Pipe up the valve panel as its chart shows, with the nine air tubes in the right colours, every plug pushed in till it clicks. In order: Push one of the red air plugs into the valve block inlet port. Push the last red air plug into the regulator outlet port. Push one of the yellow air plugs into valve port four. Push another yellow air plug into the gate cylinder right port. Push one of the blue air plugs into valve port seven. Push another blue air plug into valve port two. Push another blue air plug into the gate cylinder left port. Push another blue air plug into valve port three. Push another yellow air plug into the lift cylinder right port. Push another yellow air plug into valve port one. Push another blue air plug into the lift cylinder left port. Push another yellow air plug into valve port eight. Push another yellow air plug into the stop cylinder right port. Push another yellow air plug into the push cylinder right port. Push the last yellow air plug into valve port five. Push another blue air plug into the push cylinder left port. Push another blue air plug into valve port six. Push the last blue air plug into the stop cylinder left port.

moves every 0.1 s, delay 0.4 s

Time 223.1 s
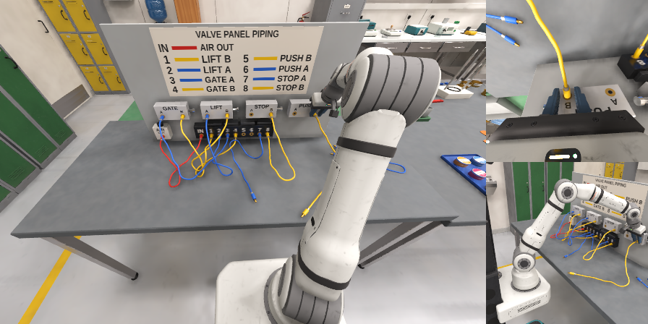C546 R582606428497587549400500494028e553530314 E497546

R506508447500475501500
R506511446500474501500
R506513447500474500500
R505514447500473500500
R504515448500472501500
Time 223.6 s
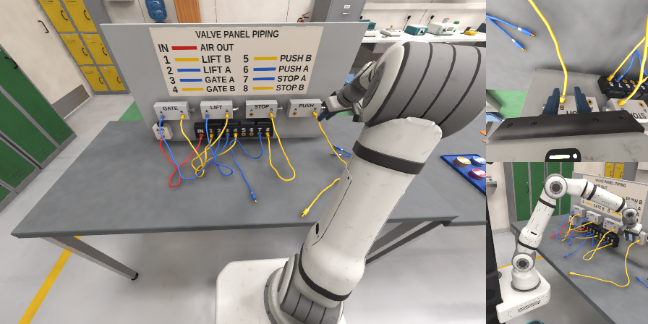C546 R584601408482587546407501463028e554524301 E497546

R503517449500472501500
R502519450500473500500
R501521451499473500500
R501524451499472501500
R500527452499472501500
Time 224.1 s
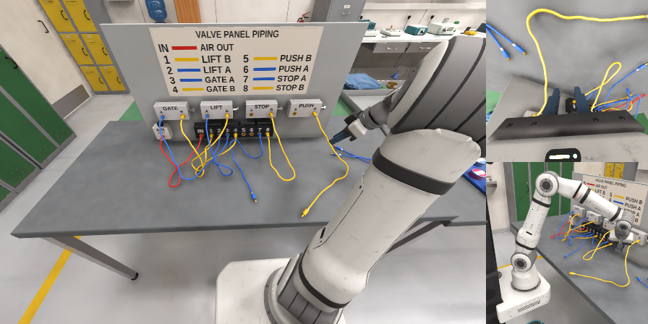C546 R587608380462586534435501424028e556522292 E497546

R498529453499472500500
R497530453499472500500
R494532455499473500500
R487534458499474500500
R476531466499474500500
